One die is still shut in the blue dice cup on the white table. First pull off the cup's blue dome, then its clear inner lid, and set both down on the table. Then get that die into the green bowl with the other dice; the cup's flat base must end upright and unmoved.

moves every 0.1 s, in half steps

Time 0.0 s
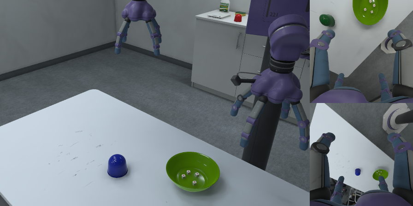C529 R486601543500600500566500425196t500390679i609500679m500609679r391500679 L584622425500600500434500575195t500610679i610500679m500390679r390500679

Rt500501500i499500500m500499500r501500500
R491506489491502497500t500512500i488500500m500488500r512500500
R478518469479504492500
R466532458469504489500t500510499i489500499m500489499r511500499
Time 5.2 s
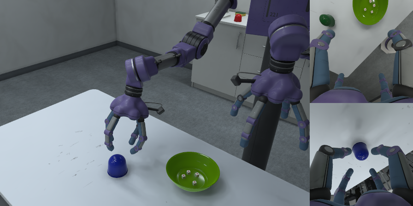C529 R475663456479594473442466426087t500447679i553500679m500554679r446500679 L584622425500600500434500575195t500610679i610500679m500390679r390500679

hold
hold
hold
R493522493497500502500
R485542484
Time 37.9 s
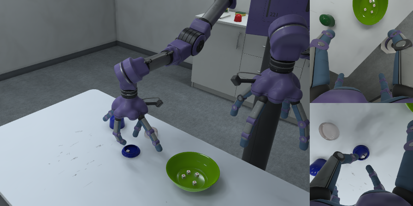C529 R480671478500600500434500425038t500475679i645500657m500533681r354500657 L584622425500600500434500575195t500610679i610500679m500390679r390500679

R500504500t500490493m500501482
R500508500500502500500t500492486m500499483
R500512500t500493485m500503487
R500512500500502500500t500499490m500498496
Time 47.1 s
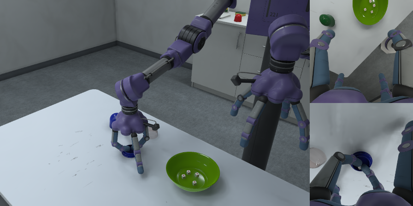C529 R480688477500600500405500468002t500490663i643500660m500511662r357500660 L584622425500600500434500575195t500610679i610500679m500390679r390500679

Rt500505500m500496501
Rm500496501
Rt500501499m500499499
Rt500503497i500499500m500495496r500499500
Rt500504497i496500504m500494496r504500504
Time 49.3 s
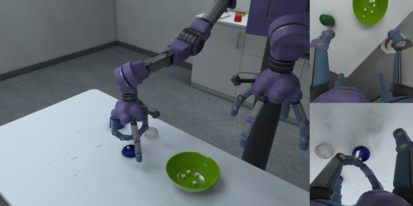C529 R480675478500600500405500468000t500493663i624500673m500508663r376500673 L584622425500600500434500575195t500610679i610500679m500390679r390500679

Rt500502498i506500496r494500496
Ri504500497r496500497
R500500500500502500500t500501498i503500498m500498498r497500498
R500502500500516500500t500496499i506500497m500503499r494500497
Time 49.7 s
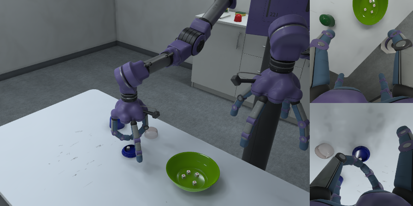C529 R480675478500600500405500468000t500493663i629500669m500509662r371500669 L584622425500600500434500575195t500610679i610500679m500390679r390500679

R500506500500530500500t500488500i512500492m500511500r488500492
R500508500500536500500t500483501i514500490m500517501r486500490
R499508498500538500500t500486501i511500491r489500491
R499506498500538500500
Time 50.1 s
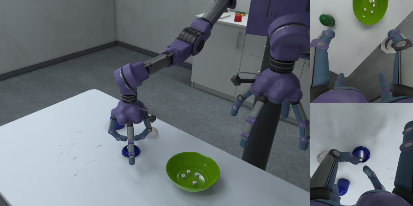C529 R480676478500600500401500489022t500479663i642500661m500520662r358500661 L584622425500600500434500575195t500610679i610500679m500390679r390500679

R500506500500538500500
R500506500500538500500m500501500
R500506500500536500500
R500504500500536500500t500501500
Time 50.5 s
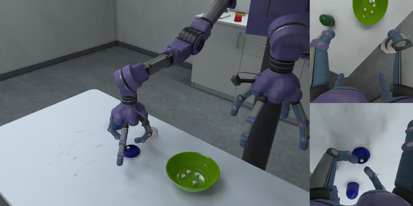C529 R480677477500600500402500520032t500474663i646500657m500526663r354500657 L584622425500600500434500575195t500610679i610500679m500390679r390500679

R500506500500538500500
R500506500500538500500
R500506500500536500500
R500504500500536500500
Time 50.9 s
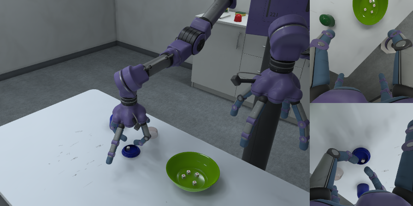C529 R480678477500600500411500546031t500475663i646500657m500526663r354500657 L584622425500600500434500575195t500610679i610500679m500390679r390500679

R500506500500538500500
R499506498500538500500
R500506500500536500500
R499506498500536500500
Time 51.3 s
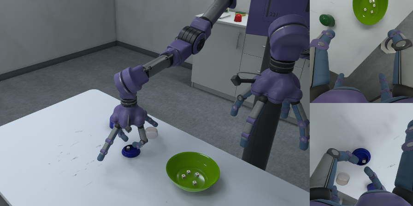C529 R480679477500600500425500567031t500475663i646500657m500526663r354500657 L584622425500600500434500575195t500610679i610500679m500390679r390500679

R498510501500534500500
R497514499498522501500
R500522500
R500524500
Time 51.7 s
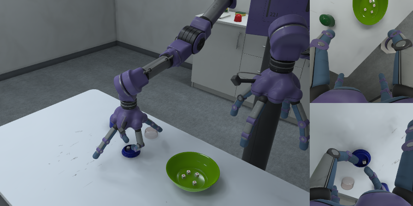C529 R480683477500600500440500580031t500475663i646500657m500526663r354500657 L584622425500600500434500575195t500610679i610500679m500390679r390500679

R500524500
R500522500
R502520499
R500510500500500500500
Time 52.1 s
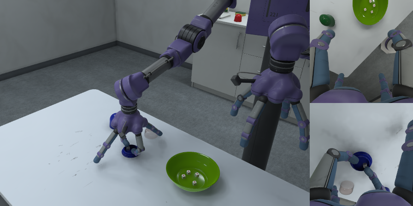C529 R480687477500600500440500580030t500476662i646500657m500525662r354500657 L584622425500600500434500575195t500610679i610500679m500390679r390500679

R501508502t500499501
Rt500498501
Rm500501502
Rt500498502
Rt500503501m500497501
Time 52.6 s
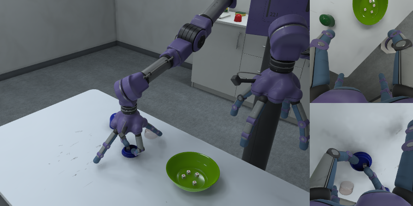C529 R480687477500600500440500580029t500476662i646500657m500524662r354500657 L584622425500600500434500575195t500610679i610500679m500390679r390500679

Rm500496501
Rt500504501
Rt500503501m500496501
Rt500503501m500497501
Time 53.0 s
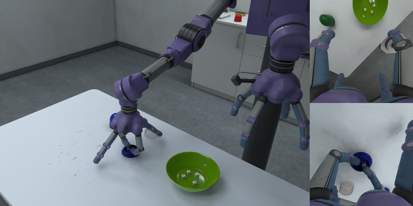C529 R480687477500600500440500580017t500481662i646500657m500518662r354500657 L584622425500600500434500575195t500610679i610500679m500390679r390500679

Rt500504501m500497501
Rt500504501m500497501
Rt500504501m500497502
Rt500504501m500497502
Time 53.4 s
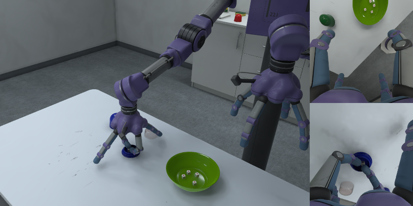C529 R480687477500600500440500580008t500486663i646500657m500513661r354500657 L584622425500600500434500575195t500610679i610500679m500390679r390500679

Rt500505500m500497502
Rt500505500m500497502
R501504502t500503500m500497502
Rt500500499m500497502
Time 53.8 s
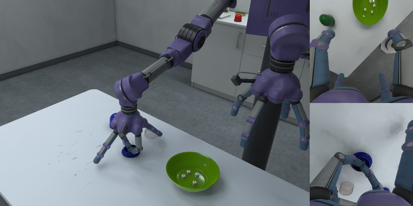C529 R480687477500600500440500580000t500490664i646500657m499507661r354500657 L584622425500600500434500575195t500610679i610500679m500390679r390500679

Rt500502498m501501500
Rt500505497i495500504m501499499r505500504
Rt500506497i493500506m500498498r507500506
Ri492500506r508500506
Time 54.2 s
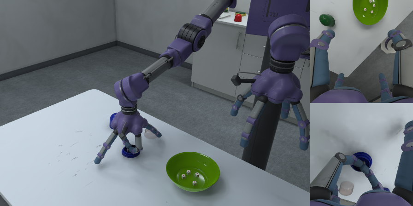C529 R480687477500600500440500580000t500492663i641500661m500507660r359500661 L584622425500600500434500575195t500610679i610500679m500390679r390500679

Ri492500506r508500506
Ri492500506r508500506
Ri492500505r508500505
Ri492500505r508500505
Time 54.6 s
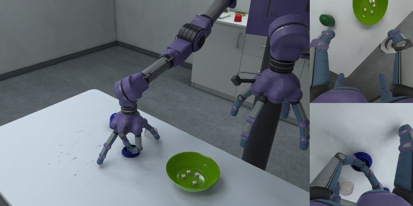C529 R480687477500600500440500580000t500492663i631500668m500507660r369500668 L584622425500600500434500575195t500610679i610500679m500390679r390500679

Ri492500505r508500505
R501496502i493500504r507500504
R501486502i493500504r507500504
R500468500
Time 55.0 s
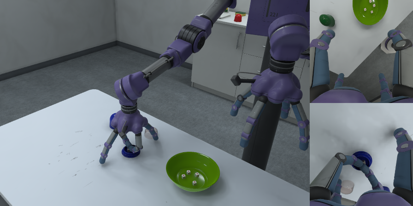C529 R480685477500600500440500580000t500492663i623500673m500507661r377500673 L584622425500600500434500575195t500610679i610500679m500390679r390500679

R498452501
R498450501
R500456500
R502470499
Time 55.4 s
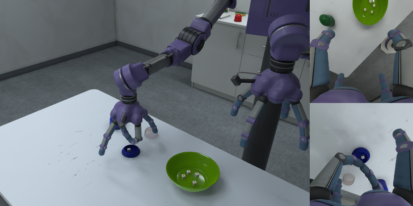C529 R480676477500600499440500580000t500492663i622500674m500507661r378500674 L584622425500600500434500575195t500610679i610500679m500390679r390500679

R501486502
R500496500t500502498m500499500
Ri504500498r496500498
Ri506500497m501500500r494500497
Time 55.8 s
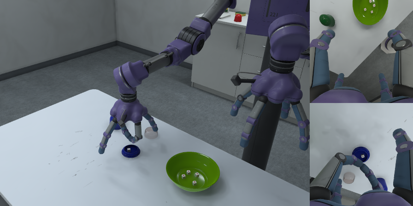C529 R480674477500600500440500580000t500492663i623500673m500508661r377500673 L584622425500600500434500575195t500610679i610500679m500390679r390500679

Rt500501498i507500496m500500499r493500496
Ri506500497r494500497
R500502500500492500500t500500499i505500497m500501500r495500497
R501506502500478500500t500493500i509500494m500508501r491500494
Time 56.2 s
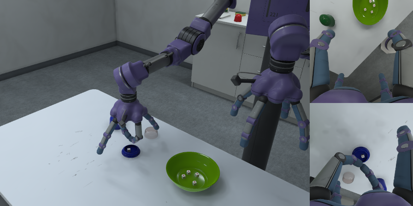C529 R480675477500600500437500577000t500491663i631500669m500509661r369500669 L584622425500600500434500575195t500610679i610500679m500390679r390500679

R501508502500468500500t500485500i513500490m500515502r487500490
R501508502500464500500t500484501i514500489m500516502r486500489
R500506500500464500500t500490500
R500506500500466500500t500496500
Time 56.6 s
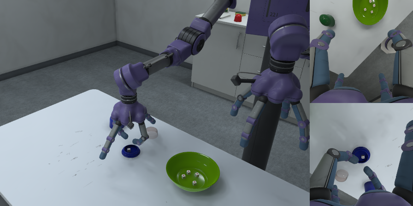C529 R480676477500600500419500558030t500475663i645500658m500524663r355500658 L584622425500600500434500575195t500610679i610500679m500390679r390500679

R500506500500466500500
R500506500500466500500
R500506500500464500500
R501506502500464500500
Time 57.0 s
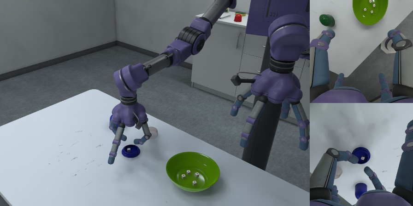C529 R480678477500600500406500535032t500475663i646500658m500526663r354500658 L584622425500600500434500575195t500610679i610500679m500390679r390500679

R501506502500466500500
R500506500500466500500
R500506500500466500500
R500506500500466500500
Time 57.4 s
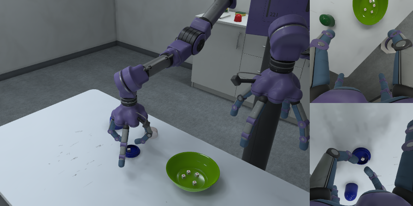C529 R480679478500600500401500510032t500475663i646500658m500526663r354500658 L584622425500600500434500575195t500610679i610500679m500390679r390500679

R501508502500464500500
R500508500500464500500
R501514502500474500500
R500520500500488500500
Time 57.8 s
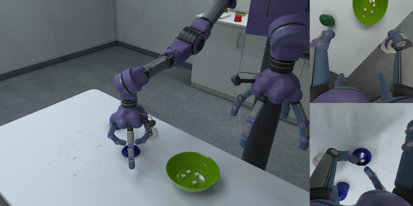C529 R480681478500600500401500488032t500475663i646500658m500526663r354500658 L584622425500600500434500575195t500610679i610500679m500390679r390500679

R500524500
R500524500
R500522500
R500520500
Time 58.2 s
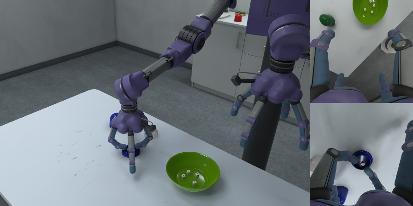C529 R480686478500600500401500488032t500475663i646500658m500526663r354500658 L584622425500600500434500575195t500610679i610500679m500390679r390500679

R500516500
hold
hold
R501508502t500499501
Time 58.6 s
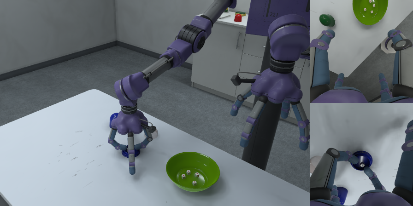C529 R480687478500600500401500488030t500475662i646500658m499525662r354500658 L584622425500600500434500575195t500610679i610500679m500390679r390500679

Rm501502502
Rt500499502
Rt500503502m501497502
Rt500503501
Rt500504501m501496501
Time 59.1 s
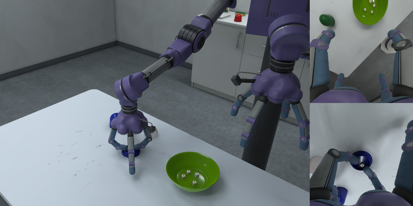C529 R480687478500600500401500488024t500478662i646500658m500522662r354500658 L584622425500600500434500575195t500610679i610500679m500390679r390500679

Rt500504501m500496501
Rt500504501m500497501
Rt500504501m500497501
Rt500504501m500496501
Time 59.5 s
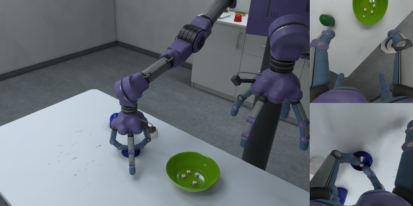C529 R480687478500600500401500488013t500484662i646500658m500517662r354500658 L584622425500600500434500575195t500610679i610500679m500390679r390500679

Rt500504501
Rt500504500m500496501
Rt500505500m500496501
Rt500500501m500501501
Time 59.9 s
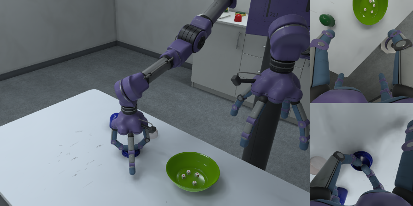C529 R480687478500600500401500488005t500488663i646500658m500513663r354500658 L584622425500600500434500575195t500610679i610500679m500390679r390500679

Rt500502498i498500502m500498498r502500502
Rt500503496i493500506m500496495r507500506
Rt500503497m500496496
Rt500504498i492500506m500495497r508500506
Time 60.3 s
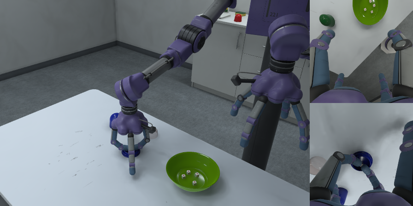C529 R480688478500600500401500488006t500488663i641500662m500513662r359500662 L584622425500600500434500575195t500610679i610500679m500390679r390500679

Ri492500506r508500506
Ri492500506r508500506
Ri492500505r508500505
R501500502i492500505r507500505
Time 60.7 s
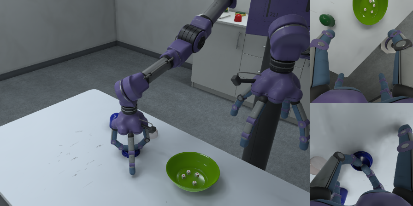C529 R480687478500600500401500488005t500488663i632500669m500513662r368500669 L584622425500600500434500575195t500610679i610500679m500390679r390500679

R501492502
R498480501t500503497i494500503r506500503
R498468501i495500503r502500501
R500460500
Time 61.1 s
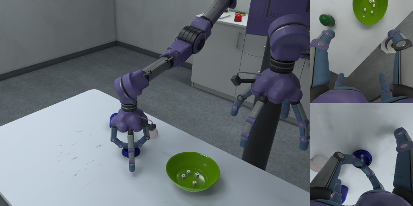C529 R480684478500600500401500488005t500488663i624500673m500513663r375500673 L584622425500600500434500575195t500610679i610500679m500390679r390500679

R500452500i497500501m500494496r503500501
R500450500i498500501r503500501
R500456500
R500468500r502500501
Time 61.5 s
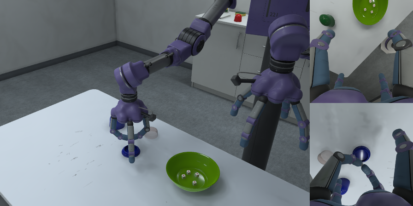C529 R480674478500600500401500488005t500488663i621500674m500513663r378500674 L584622425500600500434500575195t500610679i610500679m500390679r390500679

R500482500
hold
hold
hold
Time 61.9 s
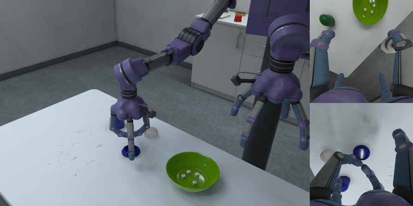C529 R480672478500600500401500488005t500488663i621500675m500513663r379500675 L584622425500600500434500575195t500610679i610500679m500390679r390500679

R525496484498488501500
R548492467498476501500
R560492459499470503500
R554494463499466503500
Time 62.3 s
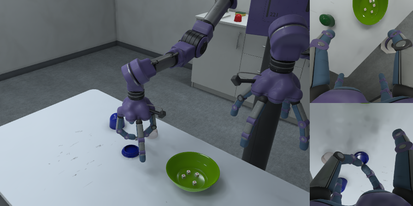C529 R488670472499600499403499474005t500488663i621500675m500513663r379500675 L584622425500600500434500575195t500610679i610500679m500390679r390500679

R553496464499464503500
R551496465498466501500
R548496467498466501500
R546498468498466501500
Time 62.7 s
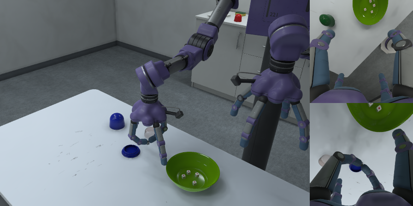C529 R499669465498600498413497451005t500488663i621500675m500513663r379500675 L584622425500600500434500575195t500610679i610500679m500390679r390500679

R544498469499466503500
R544498469499466503500
R544498469498466501500
R543498470498466501500
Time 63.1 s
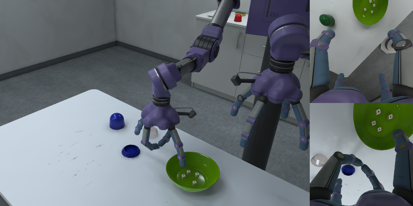C529 R508669458497600496429495430005t500488663i621500675m500513663r379500675 L584622425500600500434500575195t500610679i610500679m500390679r390500679

R544500469498464501500
R544500469499464503500
R544500469499466503500
R546500468498466501500
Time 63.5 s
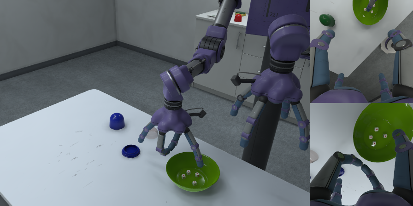C529 R516669453497600495447494416005t500488663i621500675m500513663r379500675 L584622425500600500434500575195t500610679i610500679m500390679r390500679

R549502466498466501500
R551502465497466502500
R551502465498468504500
R549504466499470503500
